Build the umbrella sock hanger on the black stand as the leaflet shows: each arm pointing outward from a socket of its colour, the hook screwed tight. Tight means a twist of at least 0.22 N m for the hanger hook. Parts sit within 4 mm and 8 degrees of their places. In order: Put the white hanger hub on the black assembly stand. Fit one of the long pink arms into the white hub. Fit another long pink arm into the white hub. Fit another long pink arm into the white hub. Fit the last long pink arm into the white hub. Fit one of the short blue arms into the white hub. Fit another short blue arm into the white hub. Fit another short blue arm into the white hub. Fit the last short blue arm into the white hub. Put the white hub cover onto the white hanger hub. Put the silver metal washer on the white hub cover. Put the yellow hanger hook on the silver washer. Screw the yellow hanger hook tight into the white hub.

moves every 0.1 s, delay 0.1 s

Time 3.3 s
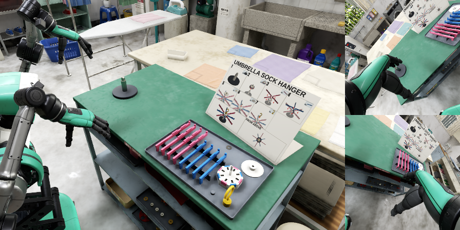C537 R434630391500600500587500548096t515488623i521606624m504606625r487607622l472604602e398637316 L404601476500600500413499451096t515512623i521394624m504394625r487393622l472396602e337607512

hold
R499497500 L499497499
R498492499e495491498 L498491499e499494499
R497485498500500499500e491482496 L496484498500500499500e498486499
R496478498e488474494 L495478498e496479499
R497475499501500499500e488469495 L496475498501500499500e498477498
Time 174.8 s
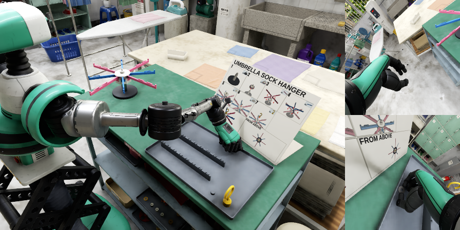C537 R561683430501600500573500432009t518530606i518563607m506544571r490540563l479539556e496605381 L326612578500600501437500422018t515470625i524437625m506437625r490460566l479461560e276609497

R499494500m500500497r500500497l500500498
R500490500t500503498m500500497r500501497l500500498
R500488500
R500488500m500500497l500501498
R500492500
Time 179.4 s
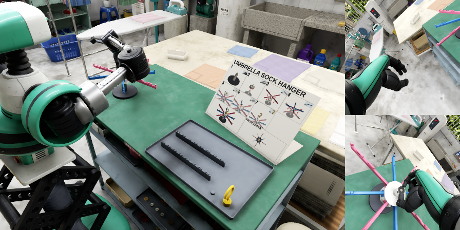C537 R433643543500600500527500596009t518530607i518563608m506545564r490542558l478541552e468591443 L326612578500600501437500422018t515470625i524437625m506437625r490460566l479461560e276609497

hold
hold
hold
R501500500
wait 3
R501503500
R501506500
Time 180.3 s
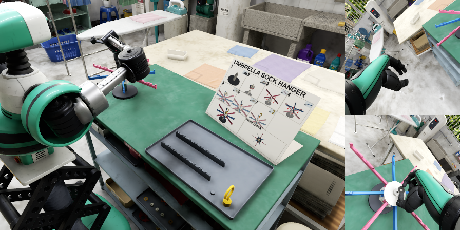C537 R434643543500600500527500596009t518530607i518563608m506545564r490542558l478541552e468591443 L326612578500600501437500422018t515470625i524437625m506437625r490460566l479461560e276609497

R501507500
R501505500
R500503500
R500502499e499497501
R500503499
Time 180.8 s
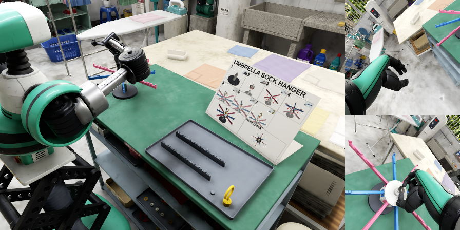C537 R434646543500600500527500596009t518530607i518563608m506545564r490542558l478541552e468592444 L326612578500600501437500422018t515470625i524437625m506437625r490460566l479461560e276609497

R500503500
hold
hold
hold
R500504500
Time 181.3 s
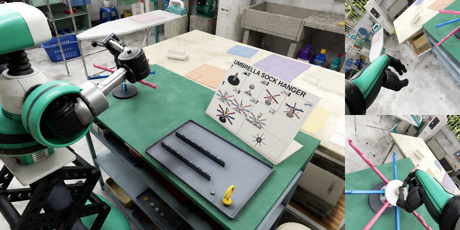C537 R434647543500600500527500596009t518530606i518563608m506545564r490542558l478541552e468592444 L326612578500600501437500422018t515470625i524437625m506437625r490460566l479461560e276609497

R500507500
R500507500
hold
hold
R500502499
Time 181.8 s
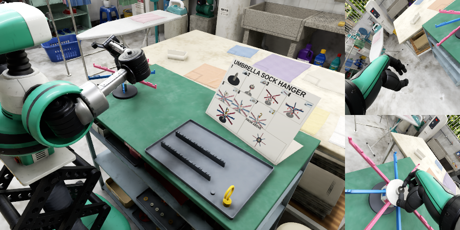C537 R434649543500600500527500596009t518530606i518563608m506545564r490542558l478541552e468593444 L326612578500600501437500422018t515470625i524437625m506437625r490460566l479461560e276609497

R500503500
R501503500
hold
hold
R500503500
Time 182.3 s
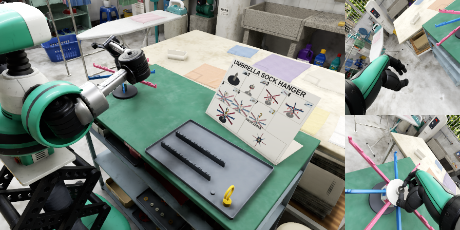C537 R434649543500600500527500596009t518530606i518563608m506545564r490542558l478541552e468593444 L326612578500600501437500422018t515470625i524437625m506437625r490460566l479461560e276609497

hold
Rt500501500i500496499
Ri500499500
Rt500499500i500501500
Rt500498500i500502500
Rt500497500i500503500
Rt500496501i500503500
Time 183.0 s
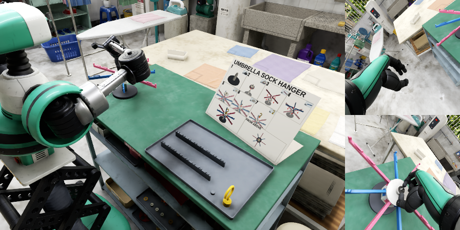C537 R434650543500600500527500596011t518529605i518564607m506545564r490542558l478541552e468593444 L326612578500600501437500422018t515470625i524437625m506437625r490460566l479461560e276609497

Rt499492501i499506500m500499502r500499502l500499501
Rt499490501i499508500m500499505r500500503l500499504
R500501499t499488501m500499507r500499503l500499503
Rt499493501m500500506
Rt500499500m500500505r500500502l500500502
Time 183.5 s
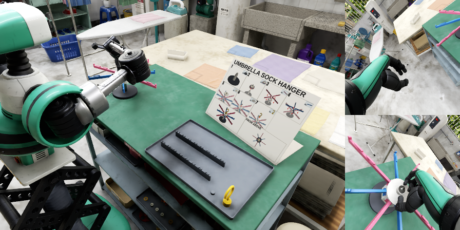C537 R434650543500600500527500596026t517518606i517573607m506544570r490541561l478540555e468593444 L326612578500600500437500422018t515470625i524437625m506437625r490460566l479461560e276609497

Rt500502500r500500502
R500497500t501503500m500500502
R500488500t500502500r500500502l501500502
R501477498r500500502
R505464492
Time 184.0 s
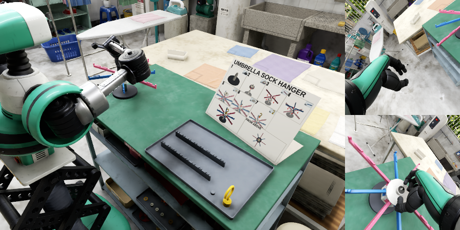C537 R434646543500600500527500596024t517520606i517574607m506544574r490541564l479540558e468591443 L326612578500600500437500422018t515470625i524437625m506437625r490460566l479461560e276609497

R510460483500501501500r500500502l500500501e512481483
R521467468501503502500l500499501e525481469
R529480455501504503500e534487456
R535491446501505504500r500499501
R537498443501505505500
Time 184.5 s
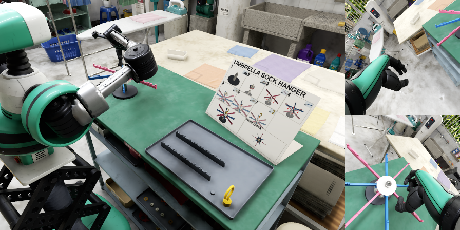C537 R445632526496600502532499595024t516520606i517574607m506544574r490541566l479539559e481585427 L326612578500600500437500422018t515470625i524437625m506437625r490460566l479461560e276609497

R537501441501505505500
R537502441500506505500e526506434
R537502442500506504500
R537501442501505504500
R536502442501505505500
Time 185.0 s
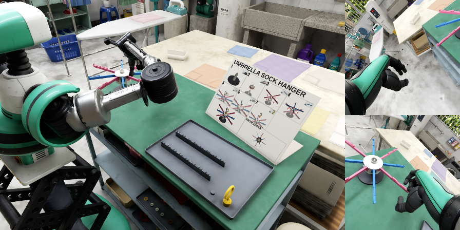C537 R462632500490599506541499591024t516520606i517574607m506544574r490540566l479539559e494589393 L326612578500600500437500422018t515470625i524437625m506437625r490460566l479461560e276609497

R537502441501505505500
R537502442501505504500
R537501442501505504500
R537501442501505504500
R537502441501505504500
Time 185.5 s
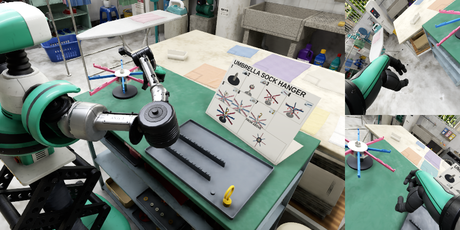C537 R480633471483598511549499587024t516520606i517574607m506544574r490540566l479539559e490600358 L326612578500600500437500422018t515470625i524437625m506437625r490460566l479461560e276609497

R537502441501505504500
R537501442502505504500e465521450
R537501442502506504500e464522459 Le501502501
R537502442502506504500e464522467
R537501442502505504500e468519474
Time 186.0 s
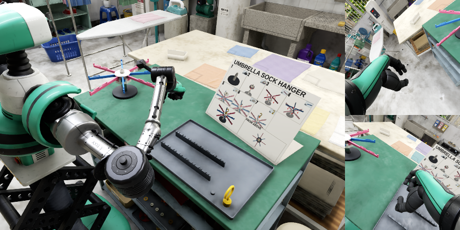C537 R499633442478596516557499582024t516520606i517574607m506544574r490540566l479539559e473611333 L326612578500600500437500422018t515470625i524437625m506437625r490460566l479461560e276609497

R537500442502505504500
R537502442502505504500
R537501442502505504500
R537501443503505504500e486510493
R536500443503505503500e489509495
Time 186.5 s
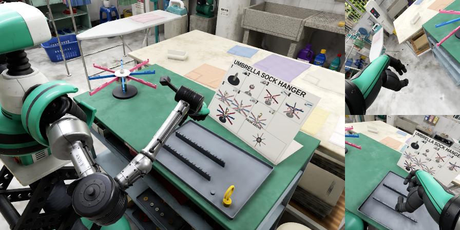C537 R518634413472593523564500577024t516520606i517574607m506544574r490540566l479539559e461617325 L326612578500600500437500422018t515470625i524437625m506437625r490460566l479461560e276609497

R536501442503506503500e494507498
R537500442502506503500e499502500
R537501442502505503500
R536500443503505503500
R536501443503505503500
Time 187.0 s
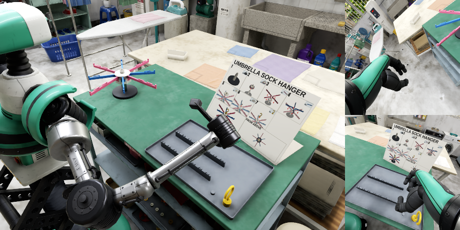C537 R537634384470590531571500570024t516520606i517574607m506544574r490540566l479539559e461618326 L326612578500600500437500422018t515470625i524437625m506437625r490460566l479461560e276609497

R536504444502505503500
R533510450502505502500
R527519459502504502500
R518528473501503501500
R511533485
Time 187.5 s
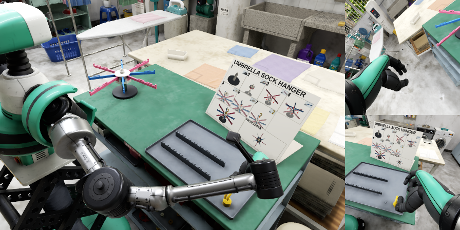C537 R553639360468586539577500564024t516520606i517574607m506544574r490540566l479539559e470614331 L326612578500600501437500422018t515470625i524437625m506437625r490460566l479461560e276609497

R505533494
R502530498e499507501
R500529500e498509500
R500528500500501500500
R500526500
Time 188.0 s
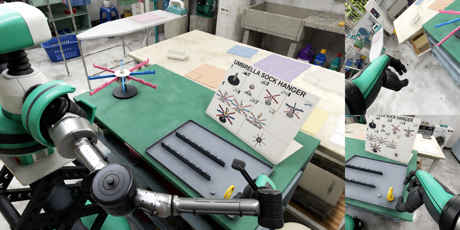C537 R554655357468587538577500564024t516520606i517574607m506544574r490540566l479539559e470617332 L326612578500600501437500422018t515470625i524437625m506437625r490460566l479461560e276609497

R500521500
R500512500
hold
hold
R500499500
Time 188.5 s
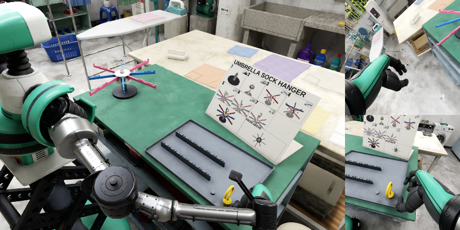C537 R554663357468587539577500563024t516520606i517574607m506544574r490540566l479539559e470618332 L326612578500600501437500422018t515470625i524437625m506437625r490460566l479461560e276609497

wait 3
Rt501498505i499504507m500500506
Rt502489513i501515515m499502523
Rt501478517i502525516m499525544
Rt497472512i504526509m500557544
Rt499480504i505513503m501559527
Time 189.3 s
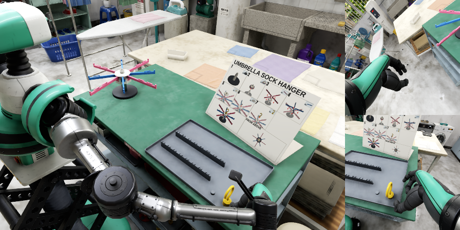C537 R554663357468587539577500563069t517499624i518600625m505566618r490540566l479539559e470618332 L326612578500600501437500422018t515470625i524437625m506437625r490460566l479461560e276609497

Rt498490499i505504500m501536506
Rt499496499i504501500m501515499
hold
Rt500503501i501501500m500498501
R499502501t500511501i500494500m500490500
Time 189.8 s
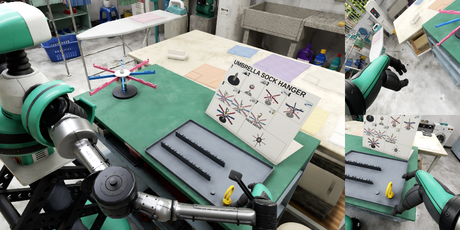C537 R554663357468587539577500563096t515488623i524605625m506605625r490540566l479539559e470618332 L326612578500600501437500422018t515470625i524437625m506437625r490460566l479461560e276609497

R498505503i500488501m500488500
R496508504t500511500i500488500m500489500
R496508504t500511500i500489500m500488500
R496508504t500513500i500489500m500488500
R496508504t500514500i500489500m500488500
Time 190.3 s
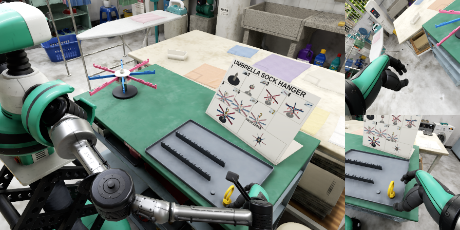C537 R553666359468587539577500563064t515507624i524587626m506585625r490540566l479539559e469619331 L326612578500600501437500422018t515470625i524437625m506437625r490460566l479461560e276609497

R496508504t500512500i500489500m500488500
R497508505t500499500i500500499m500499500
R496510505t500504500i500498500m500498500r500501498l500500499
R495512506t500501500i500496500m500497500r499500500l501500500
R494514506t500504500i500495500
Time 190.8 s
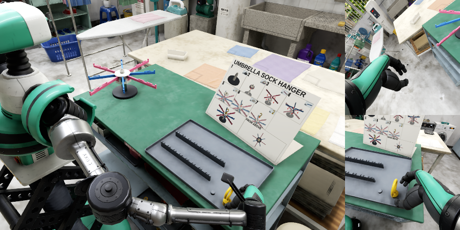C537 R551671361468587539577500563046t515516625i524578625m506577625r490540565l479539559e466621330 L326612578500600501437500422018t515470625i524437625m506437625r490460566l479461560e276609497

R494515507t500504500i500495500r500500501l500500501
R495515506t500504500i500499500
R496512506t500500499
R497508504t500501500i500499500m500499500
hold
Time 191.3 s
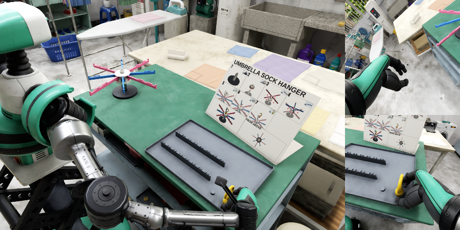C537 R548677364469587539578500563039t515520624i524574625m506573625r490540566l478539560e465623329 L326612578500600501437500422018t515470625i524437625m506437625r490460566l479461560e276609497

hold
Rm500500501
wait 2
R499501500t500504500i500496500m500497500
R499500500t500505500i500495500m500495500
Rt500505500i500495500
Rt500505500i500495500m500495500
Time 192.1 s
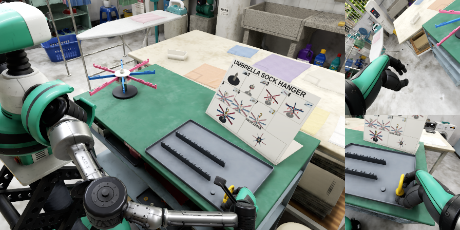C537 R548677364469587539577500563030t515525625i524569625m506570625r490540566l478539560e464623329 L326612578500600500437500422018t515470625i524437625m506437625r490460566l479461560e276609497

Rt500505500i500495500m500495500
Rt499500500i500495500m500495500
R500498500t500499500i500497500m500494500
R500495500i500500499m500494500
R500490500i500501500m500494500
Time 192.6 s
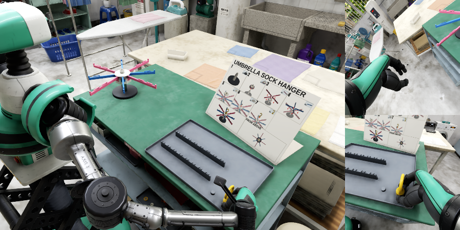C537 R548677364468587539577500563025t515524625i524564626m506564626r490540566l478539560e464623328 L326612578500600501437500422018t515470625i524437625m506437625r490460566l479461560e276609497

R500487500t500507499i500497500m500498499
R500484500t501516496i499492499m500495497r500500498l501501498
R500483500t501522494i498489497m499492495r500500497
R500488500t501516495i499492497m499493496l501500497
Rt501516496i499490497m499492497r500500497l500500497
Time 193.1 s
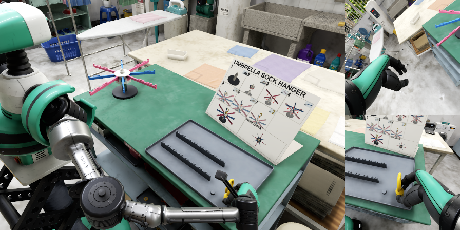C537 R548670364469587539578500563020t515527624i524563626m506562625r490540564l479540558e463621328 L326612578500600501437500422018t515470625i524437625m506437625r490460566l479461560e276609497

Rm500492497r500500497
Rr500500497l500500498
Rt502516496i498492498r500500497l501501498
R500494500
R500484500r500501497l500501498
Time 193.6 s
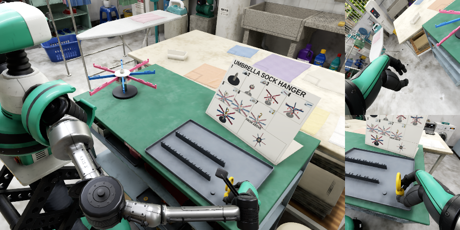C537 R548670364468587539577500563020t515528624i524562626m506562625r491540560l479540554e463621328 L326612578500600501437500422018t515470625i524437625m506437625r490460566l479461560e276609497

R499472500
R499462500i498491497l500500498
R496456506500498500500r499501498l500501498
R491454515500497500500t502519494i498490496m500490496e498497498
R483461528500494500500t502521493i498489496r499501499
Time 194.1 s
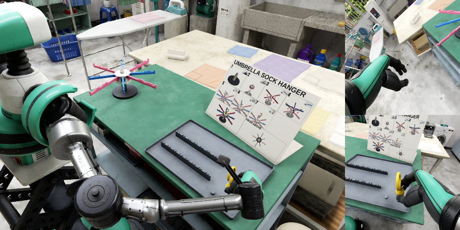C537 R547653366468587538577500564020t515528624i524562626m506562625r490541557l479541551e462618326 L326612578500600501437500422018t515470625i524437625m506437625r490460566l479461560e276609497

R474474541500492500500t502522493m500489495r500502499
R468485552500490501500
R466491555500490501500
R466493556500490501500
R465494557501489500500e501502501
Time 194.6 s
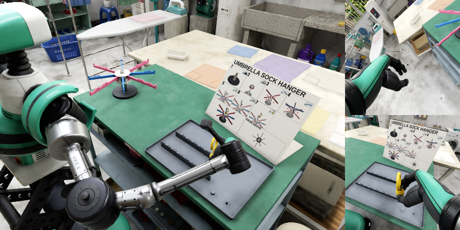C537 R533642388463587533567500575019t515528624i524562625m507562625r490543556l478542551e459618324 L326612578500600501437500422018t515470625i524437625m506437625r490460566l479461560e276609497

R465495558501489500500e505501503
R465495557501489500500e511497506
R466494557501490501500e514495508
R465494557501490501500e518495511
R465493557501490500500
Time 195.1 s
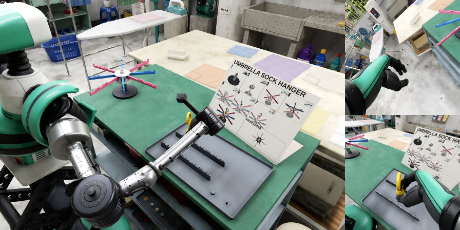C537 R515639417457587526552500586019t515528624i524562625m507562625r490543556l478542551e465616328 L326612578500600501437500422018t515470625i524437625m506437625r490460566l479461560e276608497

R465496557500489500500
R466495557500490500500
R466495557500490500500
R465494557501490500500
R465494557501490500500
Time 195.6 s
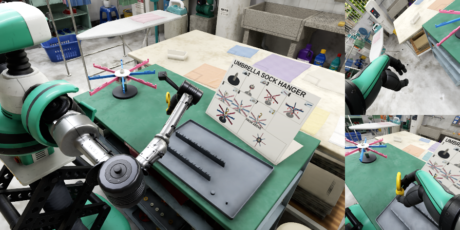C537 R496636445454587517535501594019t515528624i524562625m507562625r490543556l478542551e479608340 L326612578500600501437500422018t515470625i524437625m506437625r490460566l479461560e276609497

R465494557501490500500
R466494557500490501500
R466494557501490501500
R466494557501490500500e521479555 Le500500501
R465494557501490500500e518479559
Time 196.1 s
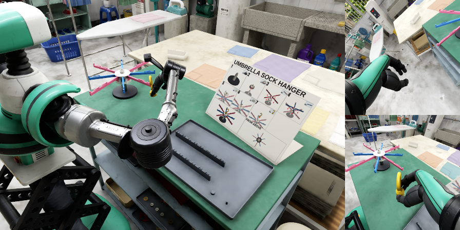C537 R478634473450587508517501599019t515528624i524562625m507562625r490543556l478542551e493599364 L326612578500600501437500422018t515470625i524437625m506437625r490460566l479461560e276609497

R465493557501490500500e512480562
R465495557501490500500e507486564
R466493558501490500500e501487566
R466494558501490500500
R466493558501490500500
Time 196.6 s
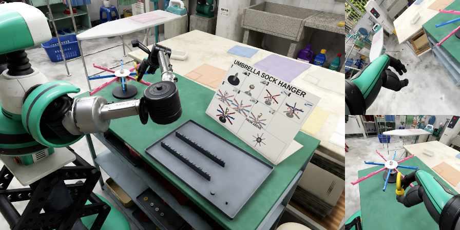C537 R460631501450586498498501600019t515528624i524562625m507562625r490543556l478542551e494592397 L326612578500600501437500422018t515470625i524437625m506437625r490460566l479461560e276610497

R466494558501491500500
R465494558501491500500e476499566
R465495557501490500500e468500567
R466496556501490500500
R471504550501492500500
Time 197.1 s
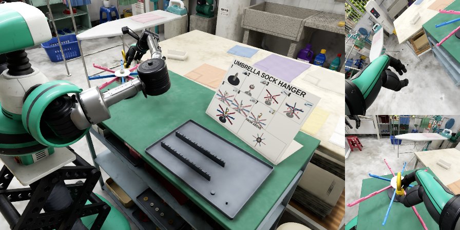C537 R441628529451586489480501598019t515528624i524562625m507562625r490543556l478542551e480592431 L326612578500600501437500422018t515470625i524437625m506437625r490460566l479461560e276609497

R477515539501494500500
R486522525501497500500
R494523512
R500518504501500499500
Rt502515496i498492498m499492497
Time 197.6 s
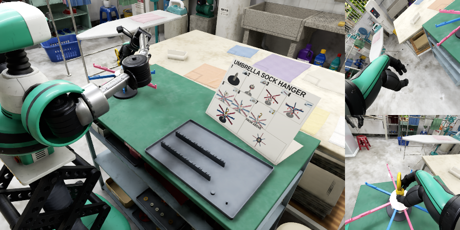C537 R432636543452586485472501596019t515528624i524562625m507562625r490543556l478542551e469599444 L326612578500600500437500422018t515470625i524437625m506437625r490460566l479461560e276609497

hold
R501500500
Ri499491497
hold
hold
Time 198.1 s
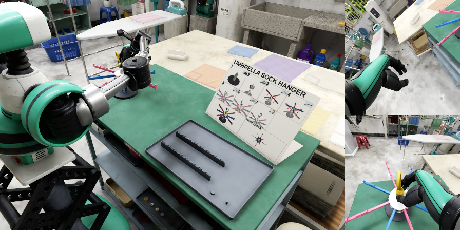C537 R433638543452587486472500596020t515528624i524562626m506562625r490543556l478542551e469600444 L326612578500600500437500422018t515470625i524437625m506437625r490460566l479461560e276609497

R500499500500500501500
R500500500
R500500500500500502500
hold
R501500500500500501500
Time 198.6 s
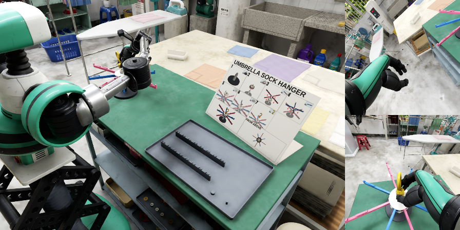C537 R433638543451586486472500596020t515528624i524562625m506562625r490543556l478542551e469601444 L326612578500600500437500422018t515470625i524437625m506437625r490460566l479461560e276609497

R501500500500500501500
R501500500500500502500
hold
R501500499500500502500
hold
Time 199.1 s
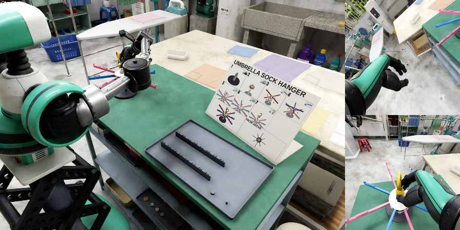C537 R433638543449585486472499596019t515528624i524562625m506562625r490543556l478542551e469601444 L326612578500600500437500422018t515470625i524437625m506437625r490460566l479461560e276609497

R500500500500500502500t500515496
R500500500
R500501500500500501500
R500500499500500501500
R501500500500500502500
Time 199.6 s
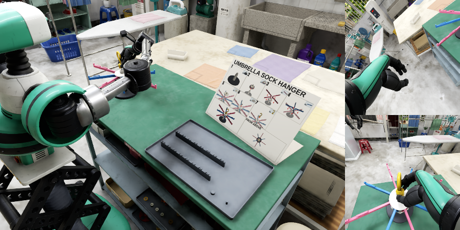C537 R433638543447583486472499596020t515528624i524562625m506562625r490543556l478542551e470602444 L326612578500600500437500422018t515470625i524437625m506437625r490460566l479461560e276609497

hold
R501500500500500502500
hold
hold
R500500500500500501500
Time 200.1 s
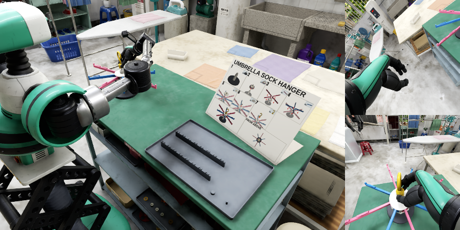C537 R433638543444582486472498596020t515528624i524562625m506562625r490543556l478542551e470603444 L326612578500600500437500422018t515470625i524437625m506437625r490460566l479461560e276609497

R500501500499500502500
hold
R500500499500500502500
hold
R501500500500500502500
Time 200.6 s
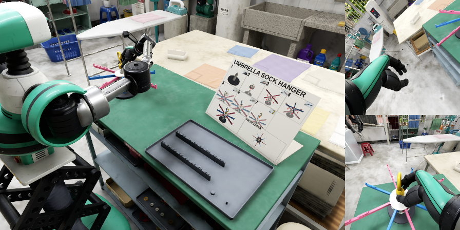C537 R433639543442580485472498596020t515528624i524562625m506562625r490543556l478542551e470605444 L326612578500600500437500422018t515470625i524437625m506437625r490460566l479461560e276609497

R501500500
hold
hold
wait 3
R500502499
R501504499
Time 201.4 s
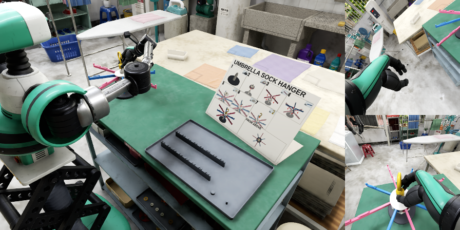C537 R434639543441579485472498596020t515528624i524562625m506562625r490543556l478542551e469605444 L326612578500600501437500422018t515470625i524437625m506437625r490460566l479461560e276609497

R501505499
R501504499
R500504499e501499500
R500505499t502517495i498490496e501499500
R500506500t502519494i497489496m500490496e500501500
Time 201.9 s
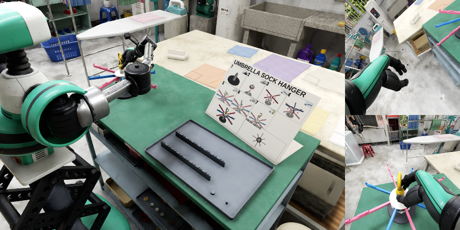C537 R434640543441579485472497596020t515528624i524562625m506562625r490543556l478542551e470605444 L326612578500600501437500422018t515470625i524437625m506437625r490460566l479461560e276609497

R500507500t502522494i497488496e500502500
hold
R500507499t500521493
Ri498487496
hold
